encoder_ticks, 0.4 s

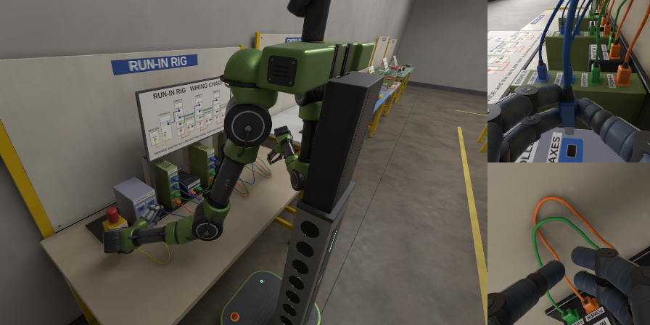R joints 42 -16 125 -20 -86 -100, 345 -446 115, 41 8 -91, 41 88 26, 6, tips 0 -12 146, 12 11 146, -12 11 147. L joints 38 11 68 53 -99 -116, 492 271 123, 25 -96 11, 12 -8 -99, 8, tips 0 13 145, 12 -13 145, -12 -11 147. Torso joints 689. Base. Camera -261 711 843, 50 -71 -50, -80 -60 5
2529,1868,3469,1825,1074,906,6,0,-12,146,12,11,146,-12,11,147,2480,2177,2818,2652,917,724,8,0,13,145,12,-13,145,-12,-11,147,689,0,0,2048

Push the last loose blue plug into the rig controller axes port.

2529,1868,3469,1825,1075,906,6,0,-12,146,12,11,147,-12,11,146,2471,2194,2792,2653,931,724,0,0,2,141,12,-4,142,-12,0,143,689,0,0,2048
